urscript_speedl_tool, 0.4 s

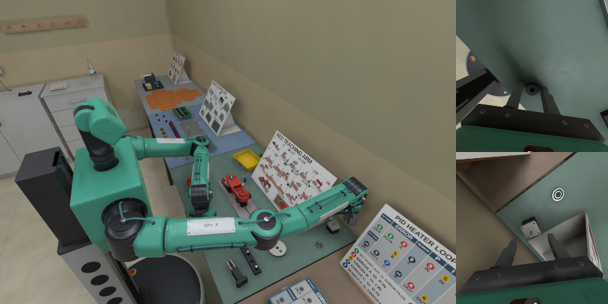R 415 826 659, -1 98 20, -100 0 -2, 67. L -145 898 692, 0 100 0, 93 0 -36, 39. Base. Camera 1713, -3 58 81, 100 4 0

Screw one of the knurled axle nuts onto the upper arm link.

speedl(in_tool([0.000, 0.000, 0.000, 0.00, 0.00, 0.00]), a=5) # right
rq_move(100) # right
speedl(in_tool([-0.001, 0.000, 0.000, 0.00, 0.00, -0.01]), a=5) # left
rq_move(255) # left
set_base([0.000, 0.000, 0.000])
